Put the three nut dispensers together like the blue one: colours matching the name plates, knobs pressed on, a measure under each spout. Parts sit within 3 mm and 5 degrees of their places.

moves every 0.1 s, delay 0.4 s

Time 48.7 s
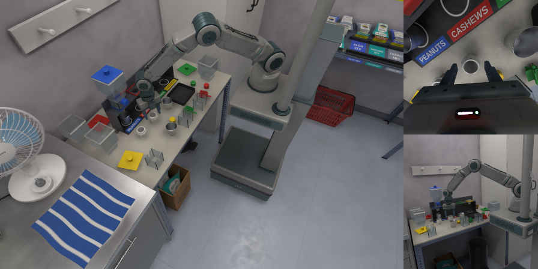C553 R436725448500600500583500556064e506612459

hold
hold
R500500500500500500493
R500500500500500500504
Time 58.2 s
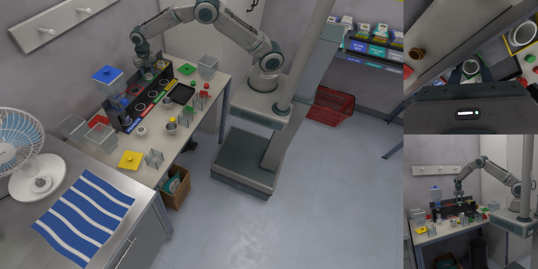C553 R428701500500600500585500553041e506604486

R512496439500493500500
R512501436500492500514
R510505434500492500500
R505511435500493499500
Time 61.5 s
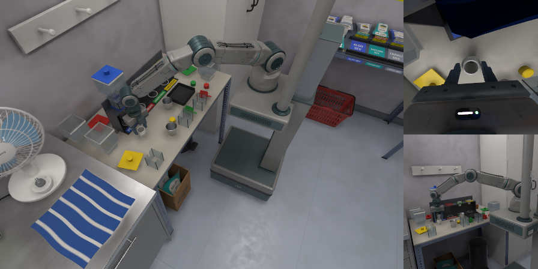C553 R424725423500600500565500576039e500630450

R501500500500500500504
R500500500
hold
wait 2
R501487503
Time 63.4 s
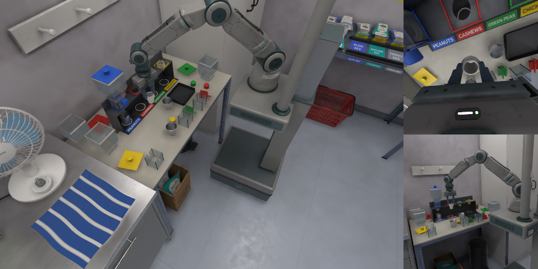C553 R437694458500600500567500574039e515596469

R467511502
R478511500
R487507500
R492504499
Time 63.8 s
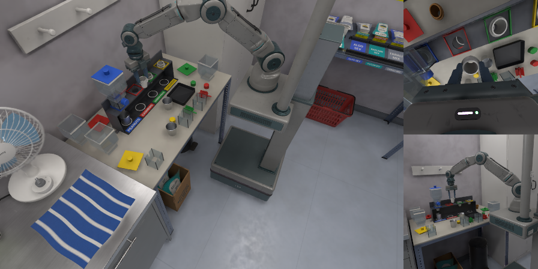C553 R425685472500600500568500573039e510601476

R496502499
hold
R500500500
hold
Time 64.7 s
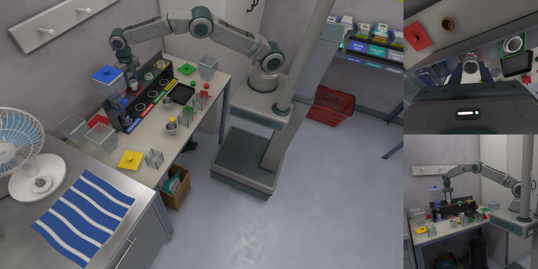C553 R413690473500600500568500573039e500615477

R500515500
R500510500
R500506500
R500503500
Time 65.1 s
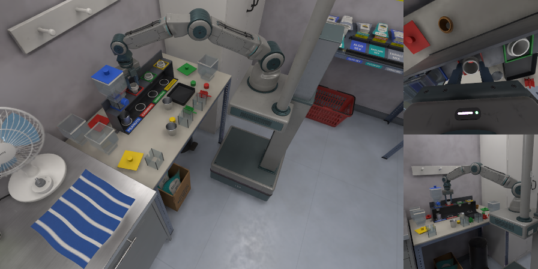C553 R413697473500600500568500573039e499617477

hold
hold
R500501500500500500511
hold
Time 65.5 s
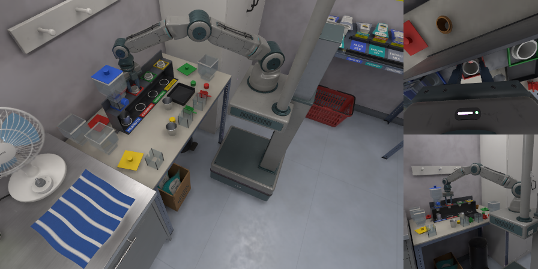C553 R413701473499600500568501573039e499618476

hold
hold
R501493500
R502480499
R512471494500499500500
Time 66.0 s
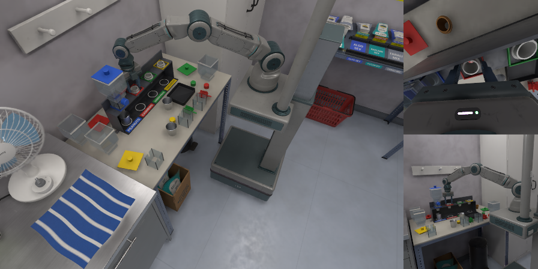C553 R413701473499600500568501573050e498618476

R528472486500498500500
R542479477500497500532e533454485
R551486470500496500500
R551493463500495499500
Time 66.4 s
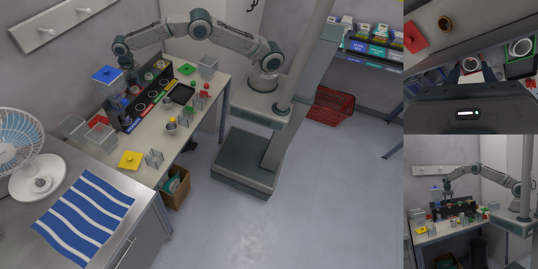C553 R414696472499600500568501574050e499616476

R545500456500495499500
R534507448500495499500
R524513442500495500500
R514518440500494500500
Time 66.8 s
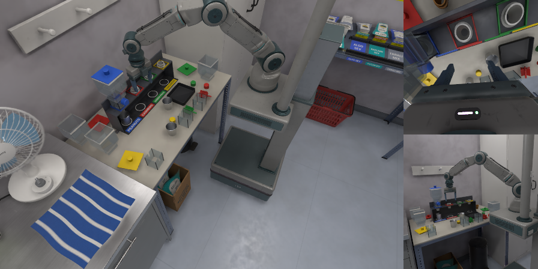C553 R432688462499600500564501577082e512599471

R507521439500494499500
R503523439500495499500
R501524439500495500500
R500523439500495500500
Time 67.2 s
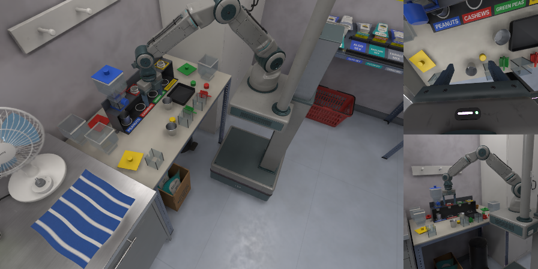C553 R445692439499600500558501582082e521592462

R500523440500495500500
R499522443500495500500
R500520449499496500500
R500516460499497501500
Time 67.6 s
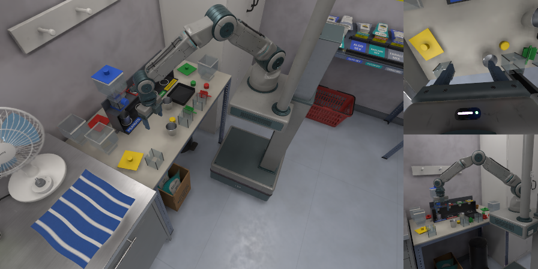C553 R446701413500600500551500586082e518601449

R500511472
R500506483500498500500
R500503490
R499502494
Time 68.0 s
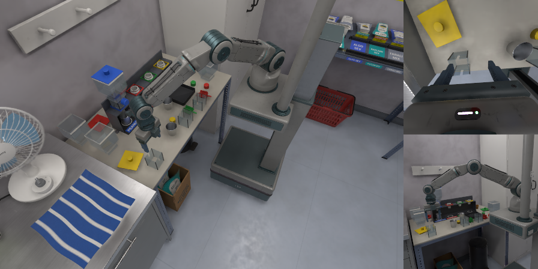C553 R446711389501600500546500589082e514617436

hold
R500500499
hold
hold
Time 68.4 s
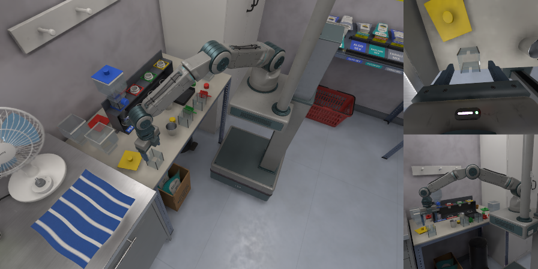C553 R446713383500600500543499590082e513624432

R500511499500499500500
R500521498
R500524498500499500500
R500519499
R500512500
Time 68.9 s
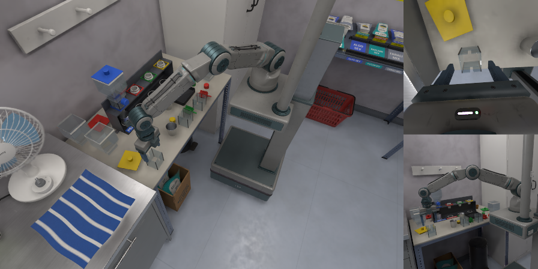C553 R446714382500600500543500590082e513625431

R500506501
R500501500
hold
R500499500500500500471
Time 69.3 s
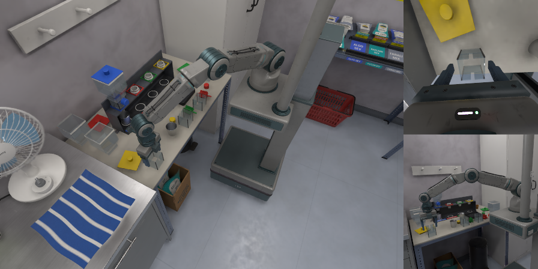C553 R446723381500600500542500591082e512630430

hold
hold
hold
hold
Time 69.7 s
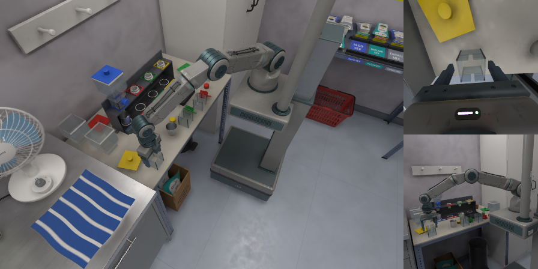C553 R446724381500600500542500591082e512631430

R500500500500500500494
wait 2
R501486504
R501472511
R500465529
R500468547
R500470557500501500500
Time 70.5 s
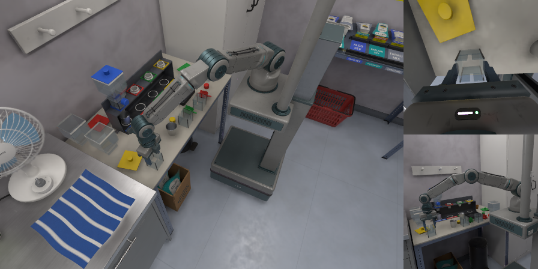C553 R446724381500600500542500591057e512631430

R501472560
R502473559500501500500
R501473559
R500472560
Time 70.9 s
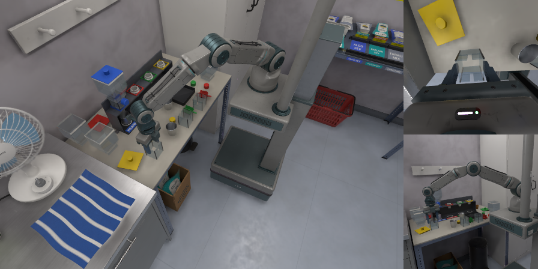C553 R446711392500600500542500591057e514617437

R499473560500501499500
R496474559
R490476558501501500500
R481479557501501500500
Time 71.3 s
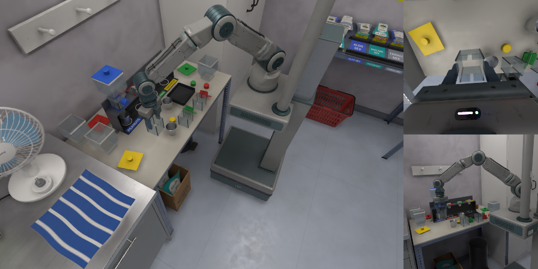C553 R447699418499600500543501590057e518600451

R472482554500501500500
R461488548
R453493540500501500500
R452498531
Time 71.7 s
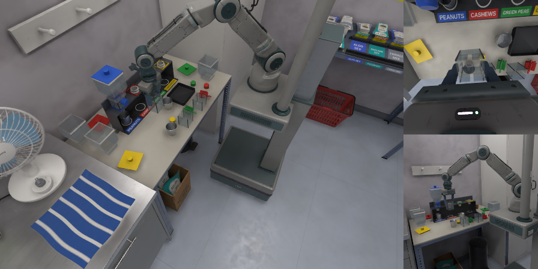C553 R445688443500600500544500590057e521591465

R457501525
R469502518
R480504511
R489505505
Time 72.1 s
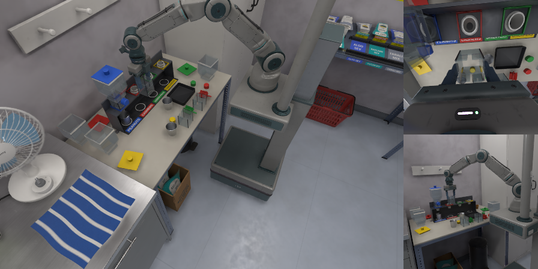C553 R429683464500600500546500589057e513597474

R495505502500501500500
R498503501
hold
hold
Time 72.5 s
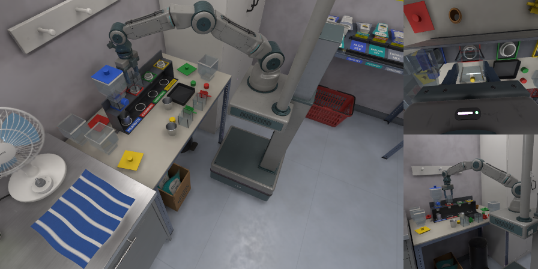C553 R415684472500600500546500589057e502611478

R500500500
hold
hold
R500501501
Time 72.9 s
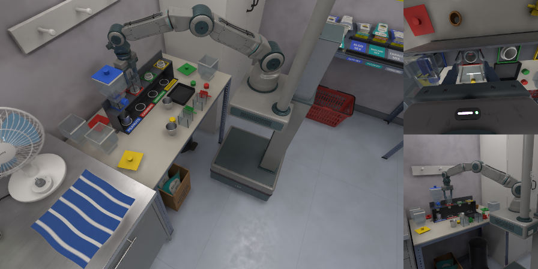C553 R414685472500600500547500588057e501614478

R500503501
R500505501
R500505501
R500505500
R499505500
R499505500
R500505500
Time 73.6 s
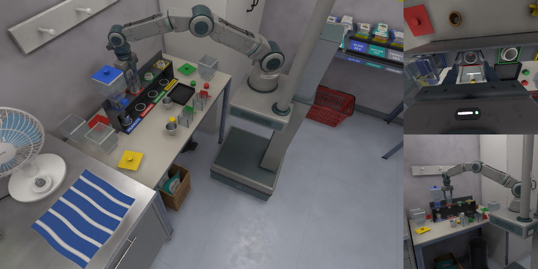C553 R413687473500600500547500588057e500614478

R501505501
R500505500
R500504500
hold
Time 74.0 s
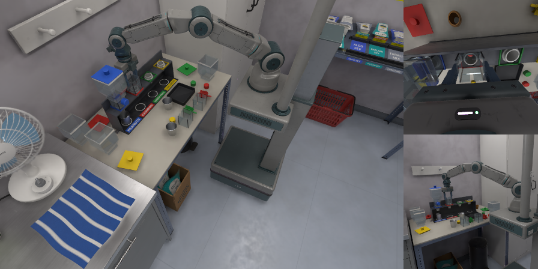C553 R413689473500600500547500588057e500615478

hold
R500501500500500500515
hold
hold
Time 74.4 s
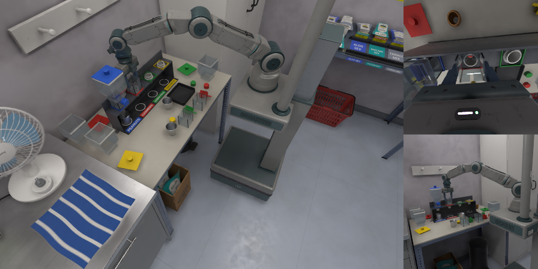C553 R413691473500600500547500588057e500615478

hold
R501492501
R500478500
R507472497
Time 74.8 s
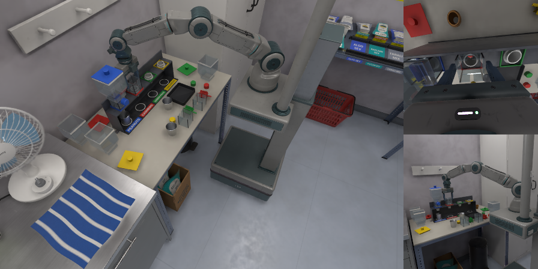C553 R413691473500600500547500588072e500615478

R520478492
R535494486500499500510
R546513481
R553526478500499500500
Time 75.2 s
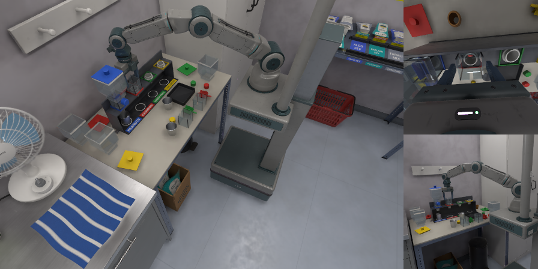C553 R413687473500600500547500588072e500614478

R555529477
R556529478500499499500
R555529478500498499500e524482486
R555529478e522485485
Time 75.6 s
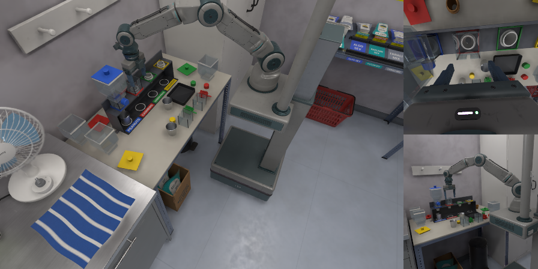C553 R426685467500600500546500589082e510600475

R555529477e519488487
R551527479500499500500
R545524481
R536519485500499499500
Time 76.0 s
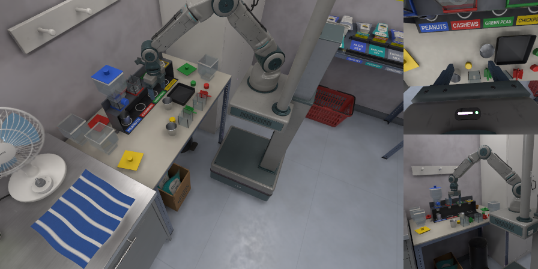C553 R449697458500600500544500590082e522589470

R526513490
R516508494
R510505496
R505503498
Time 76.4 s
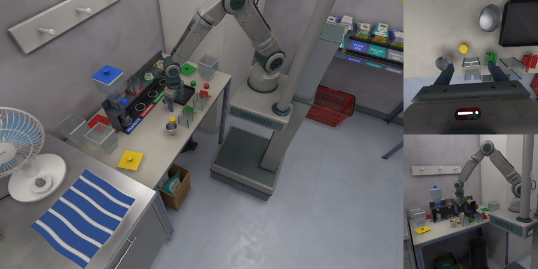C553 R471709448499600500543500590082e529585465

R502502499
hold
R501500500
hold
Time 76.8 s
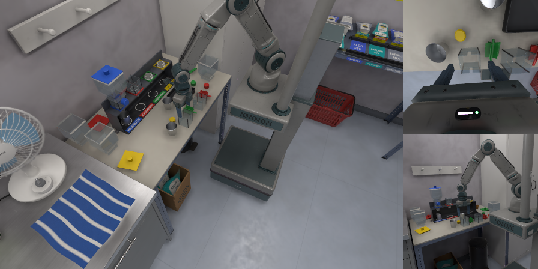C553 R479713445500600500542500591082e531584463

hold
hold
R500510499
R500520498
R500523498
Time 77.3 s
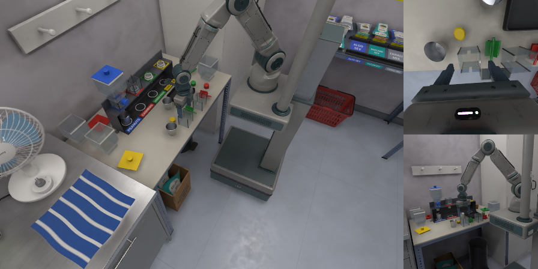C553 R480713445500600500542500591082e531584462

R500519499
R500512500
R500505500
R500501500
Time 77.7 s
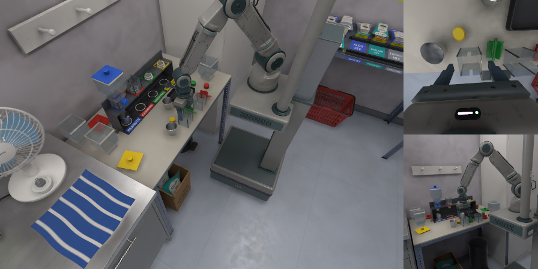C553 R480719444500600500542500591082e528587461

R501500501500500500471
hold
R500500500
hold
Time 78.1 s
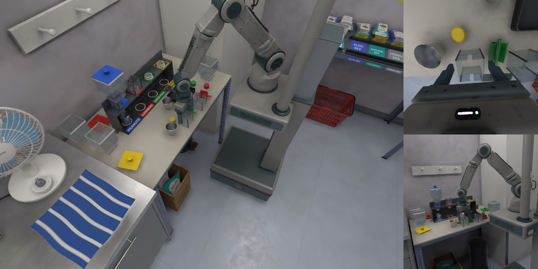C553 R480723444500600500542500591082e525590460

hold
R500500500500500500494
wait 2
R499485504
R496471509
R489463524
R482463540500501500500
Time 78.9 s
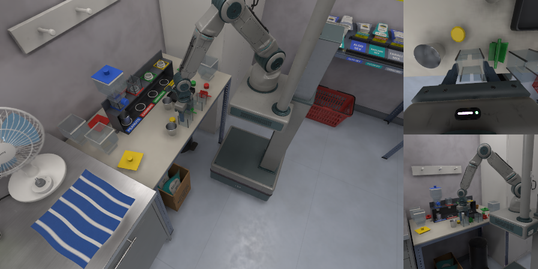C553 R480723444500600500542500591057e525590460

R477463549
R477464551500501500500
R477465551
R477466551
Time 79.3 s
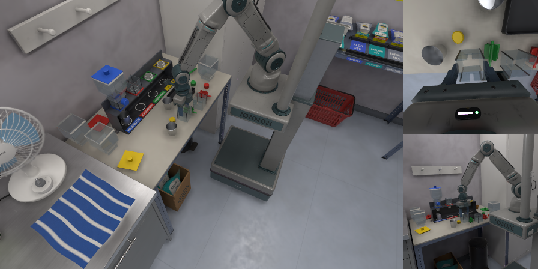C553 R478713449500600500542500591057e529585465

R476466551500501500500
R476468552
R475471553501501500500
R475475555
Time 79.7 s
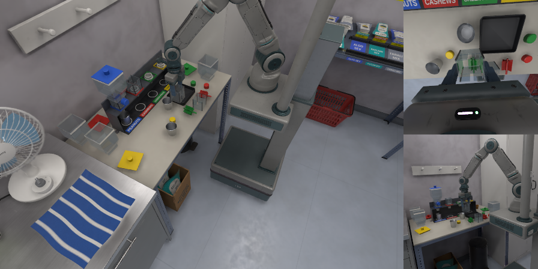C553 R468698470500600500544500590057e533580477

R474483557500501500500
R473492557
R475502552500501500500
R479508544
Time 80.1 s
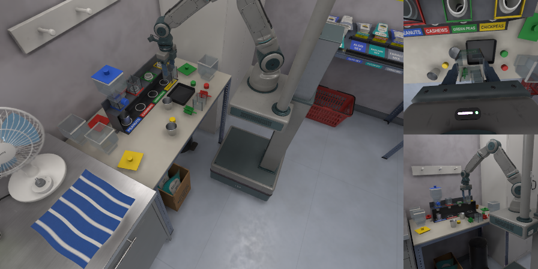C553 R458684492500600500545500590057e533580485

R486510532501501501500
R491510521
R495508510
R498506504
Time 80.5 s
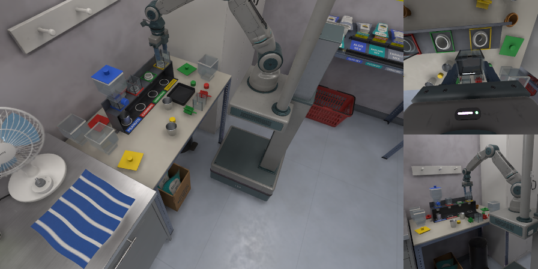C553 R447680516501600500546500589057e525586495

R500503501
R501502500
R500501500
hold
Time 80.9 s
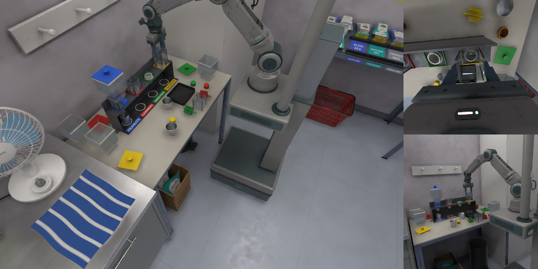C553 R442684526500600500547500589057e519591500

hold
hold
R500501500
R500503500
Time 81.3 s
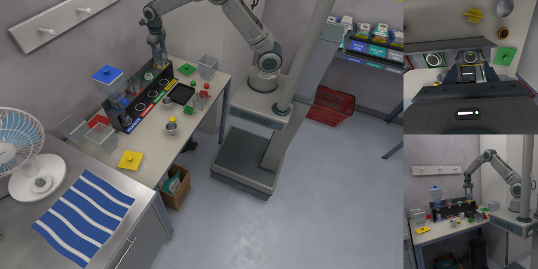C553 R442685527500600500546500589057e519592500

R500505500
R499505500
R499505501
R499505501
R500505500
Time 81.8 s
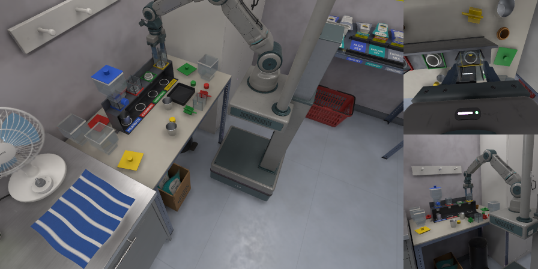C553 R442686527500600500546500589057e519592500

R500505500
R500505500
R500506500
R500504500
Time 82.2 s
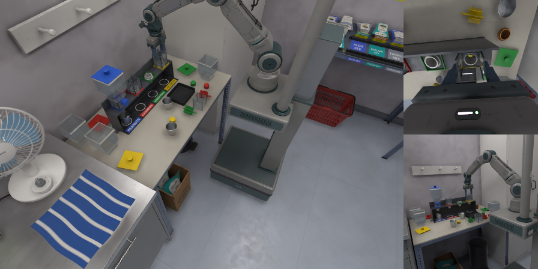C553 R441689527500600500546500589057e518593500

hold
hold
R500502500500500500515
hold
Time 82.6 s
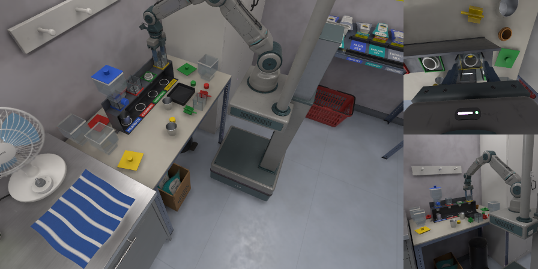C553 R442691527500600500547500589057e517594501

hold
hold
R500492500
R500478500
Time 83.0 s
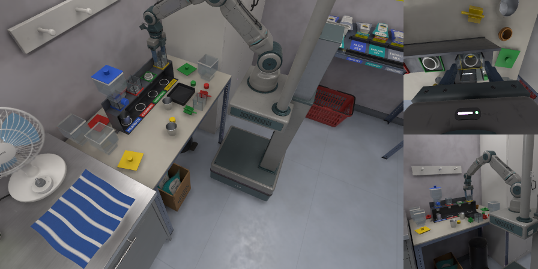C553 R442691527500600500547500589072e517594501

R502467505
R505462514
R503470527500501500500
R499484541500502500500
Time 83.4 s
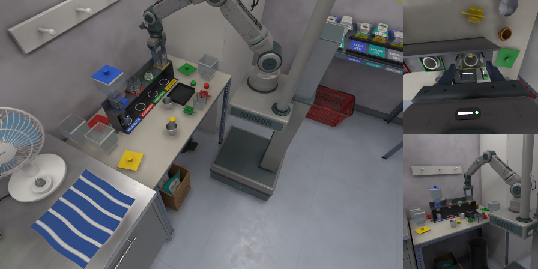C553 R441689527500600500547500589072e517594501

R487506537499505500468
R469528520500507500500
R457541502500509500500
R453545492500510500500
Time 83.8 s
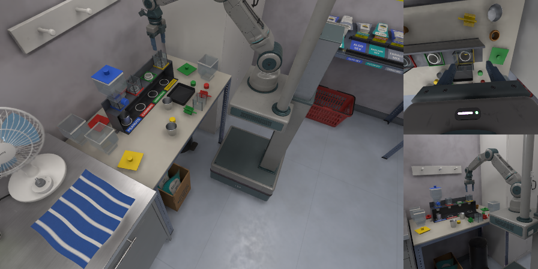C553 R443675534499600500547500588072e522590502

R455545490500516500500
R457547489501524500500
R464544490501532500500
R475538492500538501500
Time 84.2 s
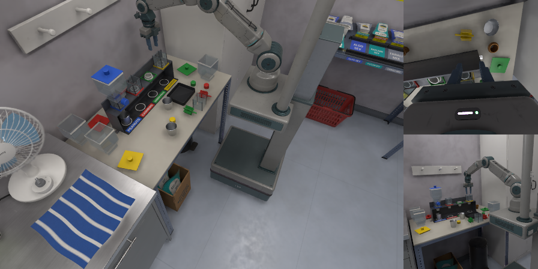C553 R429687542500600500557500582040e511604509

R485529495500541501500
R492522497500541501500
R497518498501541501500
R501514499501541501500
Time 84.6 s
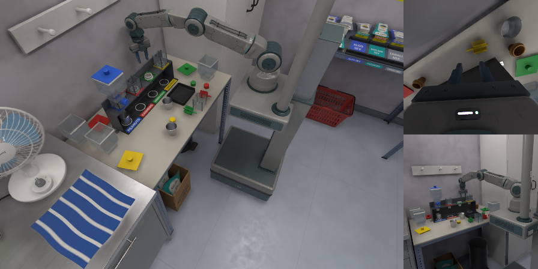C553 R413706538501600500584499555040e496631509

R503512500500539500500
R503510501500535500500
R503509500500528500500
R502505499500520500500
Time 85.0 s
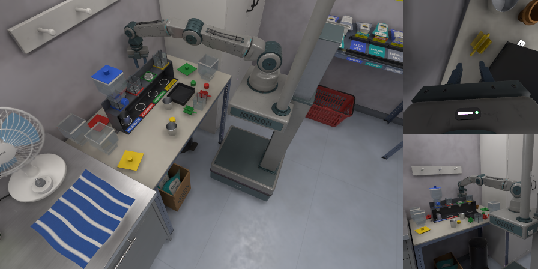C553 R410715537500600500600500497040e493642508

R501503500500512500500
R501502501500507500500
R500501500500504501500
R500500500500502501500
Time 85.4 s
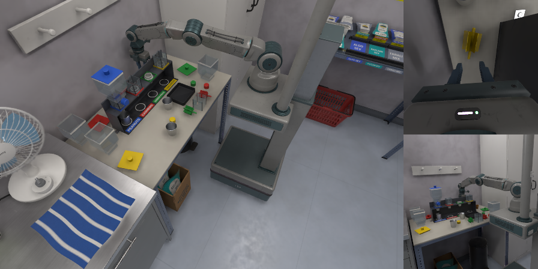C553 R412720536500600500588500452040e492642507

R500500500500501500500
hold
hold
hold
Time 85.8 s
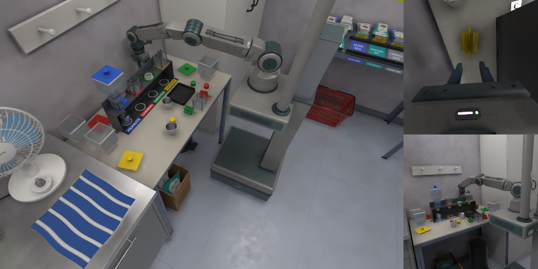C553 R412720536500600500582500443040e492642506

R500509502500504500490
R499518504500508500500
R499522505500508500500
R499520504500506500500
